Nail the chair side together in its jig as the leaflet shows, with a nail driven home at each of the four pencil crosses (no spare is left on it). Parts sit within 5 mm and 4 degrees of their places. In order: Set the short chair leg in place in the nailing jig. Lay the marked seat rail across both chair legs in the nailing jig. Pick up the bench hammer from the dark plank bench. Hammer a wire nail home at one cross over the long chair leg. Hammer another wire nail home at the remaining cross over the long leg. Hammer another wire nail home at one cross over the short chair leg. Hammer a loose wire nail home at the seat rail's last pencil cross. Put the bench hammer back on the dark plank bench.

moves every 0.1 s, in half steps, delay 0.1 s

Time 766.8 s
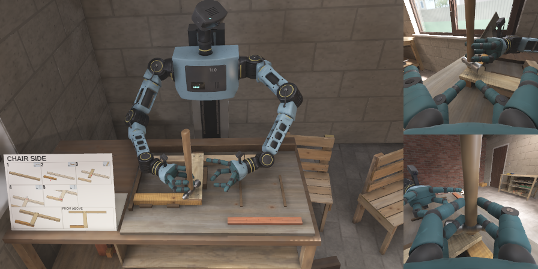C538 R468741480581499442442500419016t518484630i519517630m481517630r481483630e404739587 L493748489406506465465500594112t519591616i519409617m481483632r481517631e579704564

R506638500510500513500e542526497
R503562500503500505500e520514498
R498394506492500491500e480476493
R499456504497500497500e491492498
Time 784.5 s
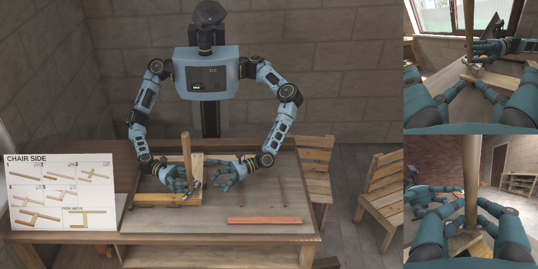C538 R468745480581500442442502419016t518484630i519517630m481517630r481483630e405740587 L493748489406506465465500594112t519591616i519409617m481483632r481517631e579704564

hold
hold
R496410502495500490500
R493356502492500485500
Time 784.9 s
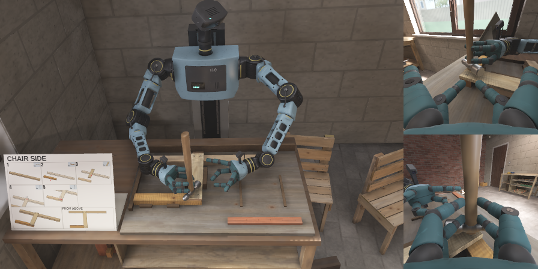C538 R468745480581500442442502419016t518485630i519517630m481517630r481483630e405740587 L493748489406506465465500594112t519591616i519409617m481483632r481517631e579704564

R498474499500500497500e502490491
R507638498510500513500e542520494
R503562500503500505500e518510497
R498392506492500491500e477476493
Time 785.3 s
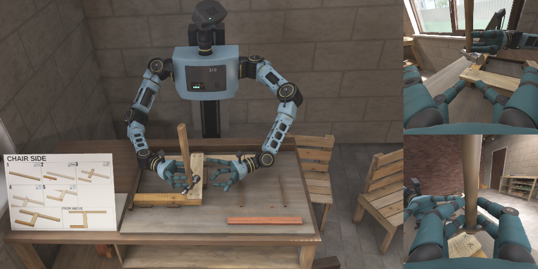C538 R468741480581499442442502419016t518485630i519517630m481517630r481483630e405739586 L493747489406506465465500594112t519591616i519409617m481483632r481517631e579704564

R498456506497500497500e489492498
R505604504508500509500e534518497
R502550504505500504500e517512499
R498388506493500489500e478476495
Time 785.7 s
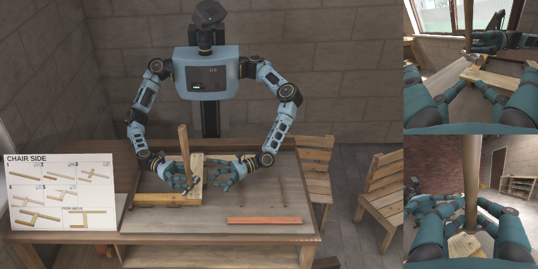C538 R468742480581499442442502419016t518485630i519517630m481517630r481483630e405739586 L493747489406506465465500594112t519591616i519409617m481483632r481517631e579704564

R499456504497500497500e489492498
R505604504507500511500e534518497
R502550504503500503500e516512500
R499388507492500488500e478476495
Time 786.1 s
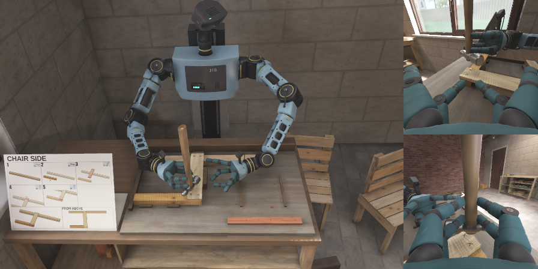C538 R468742479581499442442502419016t518485630i519517630m481517630r481483630e405739586 L493748489406506465465500594112t519591616i519409617m481483632r481517631e579704564

R499456504498500496500e490492497
R505604504507500511500e534520497
R502550504505500504500e517512499
R498390506492500488500e478476495
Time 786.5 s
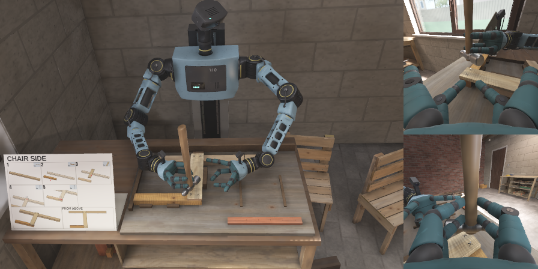C538 R468745479581500442442502419016t518484630i519517630m481517630r481483630e406740586 L493747489406506465465500594112t519591616i519409617m481483632r481517631e579704564

R499456504498500496500e490490497
R505604504507500511500e533520499
R502550504503500505500e516512500
R496390507491500489500e475476495
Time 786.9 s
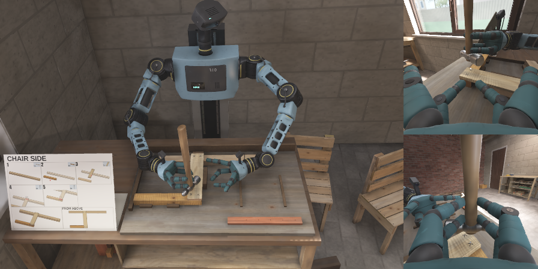C538 R468745479581500442442502419016t518484630i519517630m481517630r481483630e406740586 L493747489406506465465500594112t519591616i519409617m481483632r481517631e579704564

R499456504498500496500
R506604502508498509500
R502548504505498504500
R496390507493500489500e477476493
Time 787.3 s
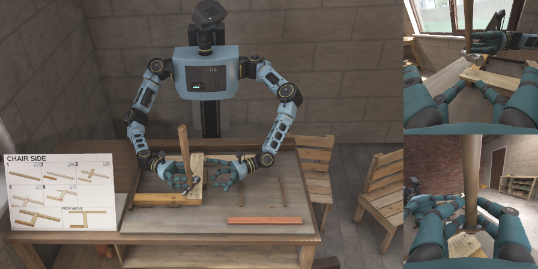C538 R468742479581499442442502419016t518485630i519517630m481517630r481483630e405739586 L493747489406506465465500594112t519591616i519409617m481483632r481517631e579704564

R499456504497500497500e486488498
R506604502507500511500e532516496
R502548504503500503500e516512500
R496388507492500488500e477478496
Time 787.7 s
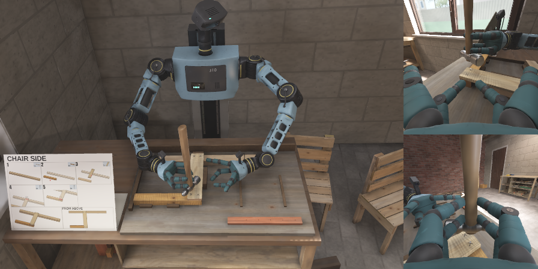C538 R468742479581499442442502419016t518484630i519517630m481517630r481483630e405739586 L493747489406506465465500594112t519591616i519409617m481483632r481517631e579704564

R499456504498500496500e490492499
R506604502507500511500e535518496
R502550504503500505500e517512499
R496390507492500488500e477476496
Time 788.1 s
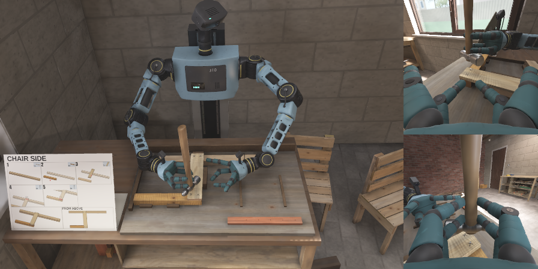C538 R468745479581500442442502419016t518484630i519517630m481517630r481483630e406740586 L493747489406506465465500594112t519591616i519409617m481483632r481517631e579704564

R498456506498500496500e489490498
R506604502508500509500e534518497
R502548504503500505500e517514499
R498390506492500491500e478478495
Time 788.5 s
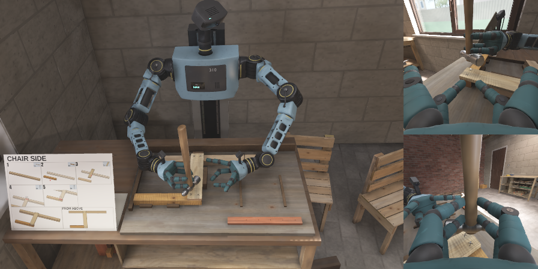C538 R468742480581499442442502419016t518485630i519517630m481517630r481483630e405739586 L493747489406506465465500594112t519591616i519409617m481483632r481517631e579704564

R499456504497500497500e489490498
R506604502508500509500e532516496
R502548504503500503500e516512500
R496388507492500488500e478478495
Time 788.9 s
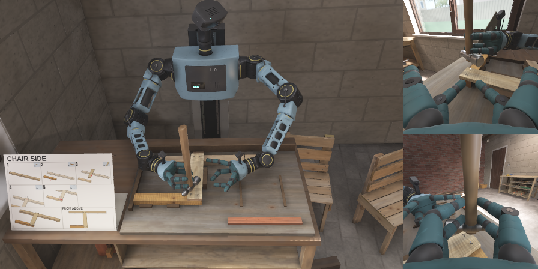C538 R468742479581499442442502419016t518484630i519517630m481517630r481483630e405739586 L493747489406506465465500594112t519591616i519409617m481483632r481517631e579704564

R498456506497500497500e490492499
R505604504507500511500e535520496
R502548504505500504500e517512499
R498390506492500488500e477476493
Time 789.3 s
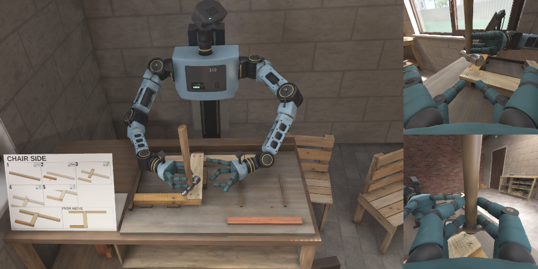C538 R468742480581499441442502419016t518484630i519517630m481517630r481483630e405739586 L493747489406506465465500594112t519591616i519409617m481483632r481517631e579704564

R499456504498500496500
R506604502507498511500
R502548504503500505500e517512499
R496378507492500488500e474474494
